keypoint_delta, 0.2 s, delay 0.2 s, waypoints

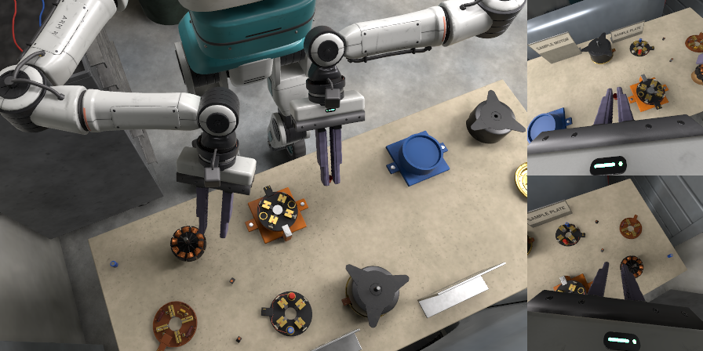R -85 814 220, -9 87 -48, -98 0 19, 30. L 145 803 322, 13 77 -62, -98 1 -20, 10. Base. Camera 1788, 1 93 37, 100 -1 0

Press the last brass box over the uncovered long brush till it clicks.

R398510486518490489516489474 L423536469538499506515500509 B501500500
